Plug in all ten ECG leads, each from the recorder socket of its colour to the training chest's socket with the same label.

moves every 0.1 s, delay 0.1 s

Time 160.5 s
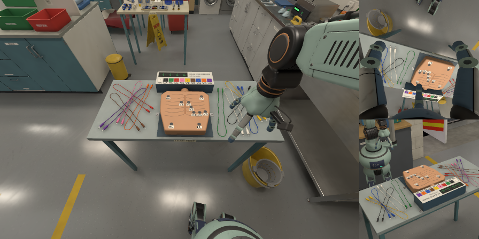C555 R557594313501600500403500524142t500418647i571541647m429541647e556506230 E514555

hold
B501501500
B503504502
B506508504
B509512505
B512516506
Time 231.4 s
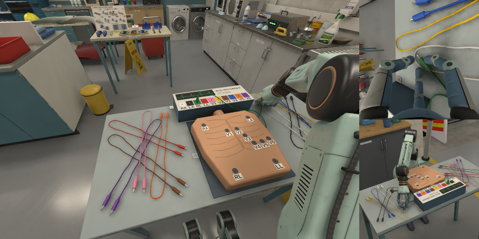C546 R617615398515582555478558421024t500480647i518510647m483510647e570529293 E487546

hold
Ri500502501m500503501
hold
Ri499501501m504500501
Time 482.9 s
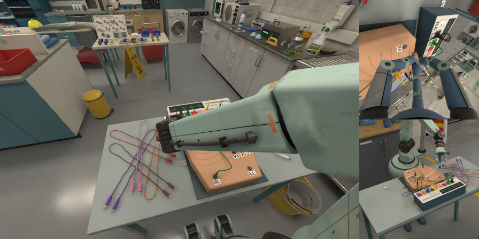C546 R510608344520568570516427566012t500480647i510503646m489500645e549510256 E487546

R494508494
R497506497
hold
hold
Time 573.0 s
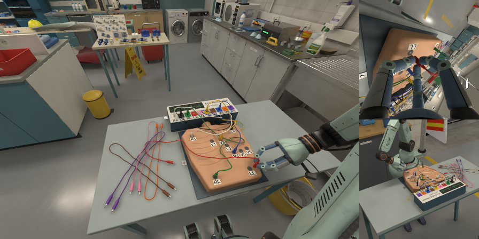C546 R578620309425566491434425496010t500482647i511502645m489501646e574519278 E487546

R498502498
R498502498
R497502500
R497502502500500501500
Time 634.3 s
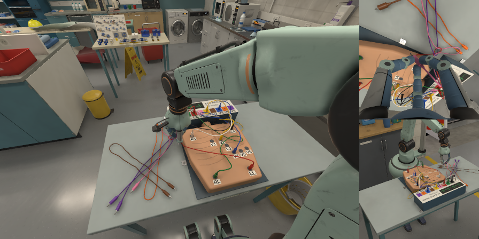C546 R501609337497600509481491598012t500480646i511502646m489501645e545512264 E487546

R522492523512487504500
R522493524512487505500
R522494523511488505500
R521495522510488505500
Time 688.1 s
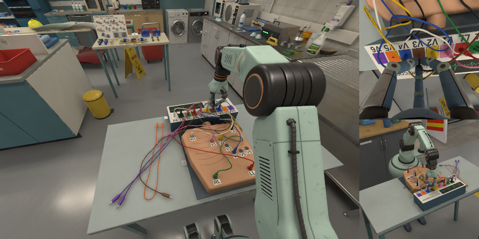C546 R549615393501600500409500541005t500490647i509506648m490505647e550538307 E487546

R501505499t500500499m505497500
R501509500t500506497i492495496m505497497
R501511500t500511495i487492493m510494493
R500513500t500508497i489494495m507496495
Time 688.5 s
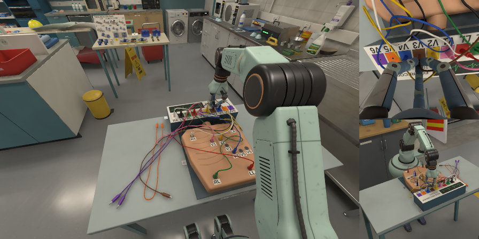C546 R549616393500600500409500541003t500491647i508505647m493504647e550538307 E487546

R500512500
R500513501
hold
R500513501
hold
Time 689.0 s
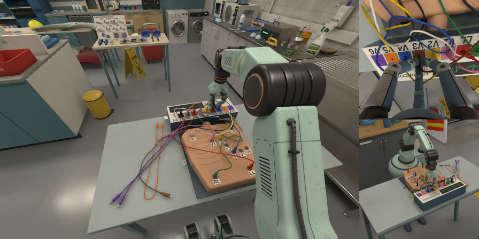C546 R549617393500600501409500541002t500491647i508506647m493504646e550538308 E487546

hold
R500509501
R500504501
R500501501
R500499501
R500499501t500508496i490493494m508496495
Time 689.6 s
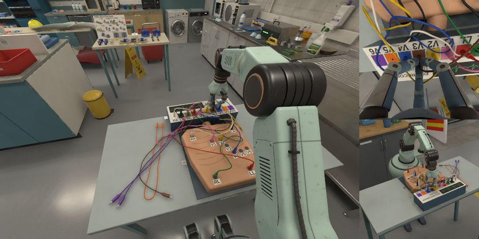C546 R549617392500600500409500541002t500491647i508506647m493504647e550538307 E487546

Rt500509495i488492493m509495494
R500499501t500510495m510494494
Rt500511494i486491491m511494493
hold
Rt500506496i491494494m507496495
Rt500497499i500499498m498501499
Rt500492500i507503499m492505500
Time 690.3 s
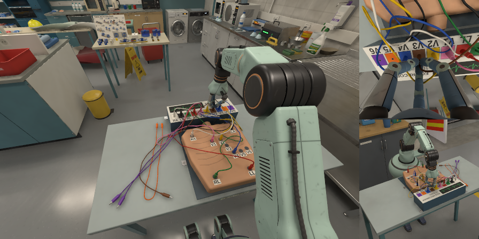C546 R549617392500600500409500541002t500491647i508506647m493504646e550538307 E487546

Rt500491500i508504499m491505501
Ri508504500m492505501
Rt500498500i504502500m496502501
Ri501500500
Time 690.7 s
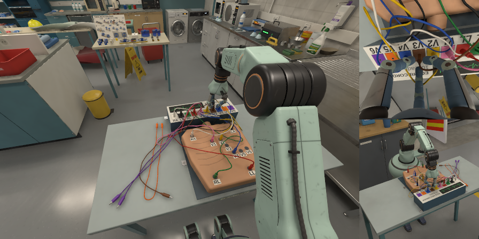C546 R549616393500600500409500541020t500482647i516509646m485509646e550538307 E487546

R500500500
R500497500m499501500
R499492499
R497485496499500499500
R492479490498500497500
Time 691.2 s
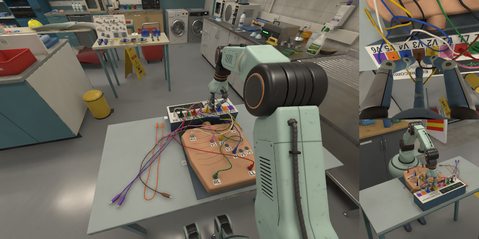C546 R549614392501600500409501541021t500482647i516509646m484509646e550537307 E487546

R483479478497499494500m500500501
R474482466497499492500m501500500
R469488460496499492500m501499500
R468495458496499492500
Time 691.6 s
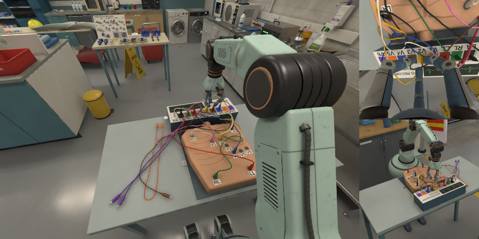C546 R541606381510599497409510540021t500482647i516509646m484510647e546531300 E487546

R468501459496499492500
R468504458496499492500
R468506458495499492500
R468507459495500492500
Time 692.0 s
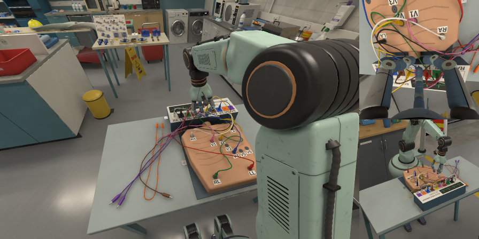C546 R527606363522597492410523538020t500482647i516509646m484509647e540524289 E487546

R468509459496500491500
R469510459496499491500
R469511459496499492500
R469511458496499492500
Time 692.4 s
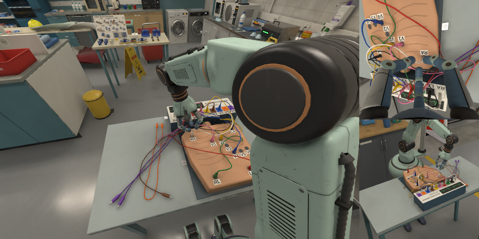C546 R514610345535593487414537535020t500482647i516509646m484509647e535522283 E487546

R469512459496499492500
R469513460495500492500
R469514461496500492500
R469515459496500492500
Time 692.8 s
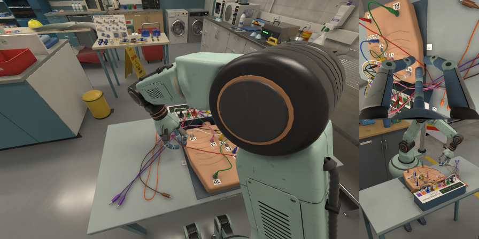C546 R501615327547587483419550532020t500482647i516509646m484509647e527523281 E487546

R470516459496500492500
R470518460496499492500
R470519461496499492500
R471520462496500493500
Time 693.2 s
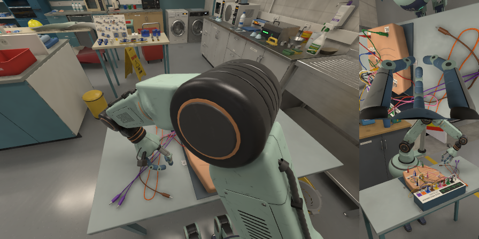C546 R488622309557579480426561528020t500482647i516509646m484509647e516527281 E487546

R474521466496500493500
R479521472497500494500
R486519482498500496500
R492517490499500498500
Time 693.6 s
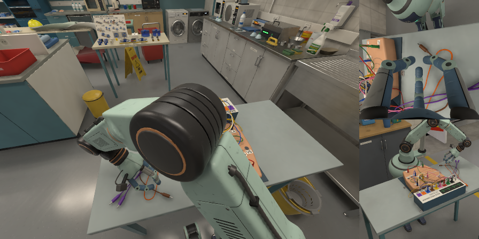C546 R478631295565572477433569525020t500482647i516509646m484509647e503535280 E487546

R497512496499500499500
R499507499
R500503500
R500501500
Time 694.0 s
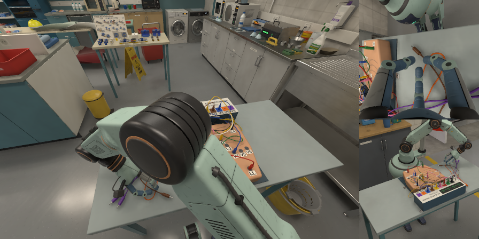C546 R476635294567570476434571524020t500482647i516509646m484509647e498539280 E487546

hold
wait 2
R510502497500499500500
R519505493500498500500
R523509491500498500500
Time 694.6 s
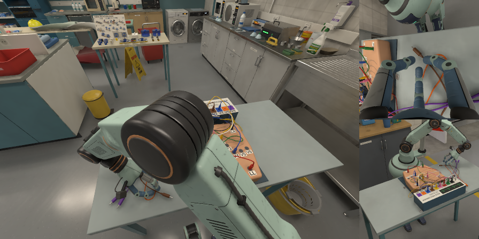C546 R479636293567571477433571524020t500482647i516509646m484509647e499539280 E487546

R521513492500498500500
R515514495
R508512498
R503507499
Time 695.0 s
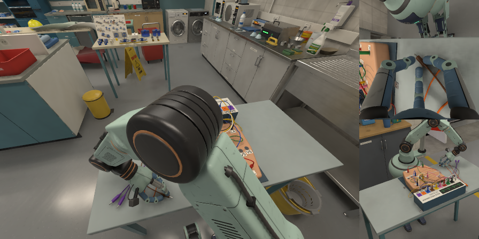C546 R487642290567571478433571522020t500482647i516509646m484509647e501536280 E487546

hold
Ri500502501m500502501
Rm500503501
Ri494498500m506498500
Ri491497497m511497496
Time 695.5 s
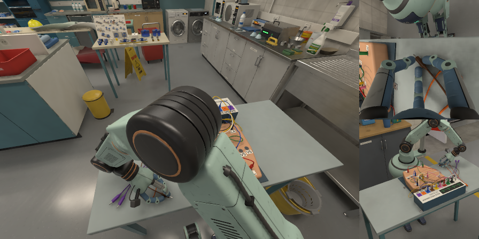C546 R487643290567571478433571522018t500482647i515507646m485507646e501536280 E487546

hold
R500501500i494500498m507499497
Rm506500498
Rm505500498
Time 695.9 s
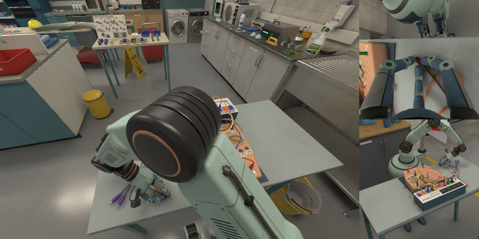C546 R487643290567571478433571522013t500482647i512505645m489505645e501537280 E487546

hold
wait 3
R500495500
R500491500
R500493500
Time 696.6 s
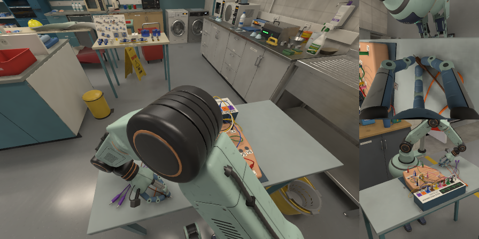C546 R487641290567571478433571522013t500482647i512506646m489505646e501536280 E487546

Ri494499498
hold
hold
Ri483491491m517492491
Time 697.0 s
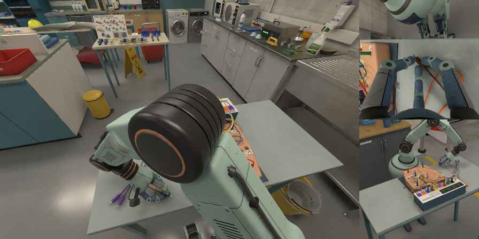C546 R487640290567571478433571522013t500482647i512506646m489505646e502535279 E487546

Ri482490490m518491490
Ri483492491m517493491
Ri484498493m516499493
hold
